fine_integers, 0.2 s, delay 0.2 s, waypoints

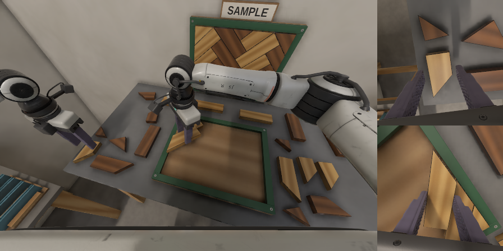R 441 17 70, 0 0 -100, 87 50 0, 48. L 411 396 55, 0 0 -100, -22 -98 0, 60. Base. Head 0 52. Camera 146 0 500, 62 0 -78, 0 -100 0
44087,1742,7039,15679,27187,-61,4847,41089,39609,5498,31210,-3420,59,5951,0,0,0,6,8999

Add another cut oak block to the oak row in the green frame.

44087,1742,6439,15719,27206,-40,3863,41188,39659,5413,31204,-3416,60,5951,5,-12,-4,-9,8991
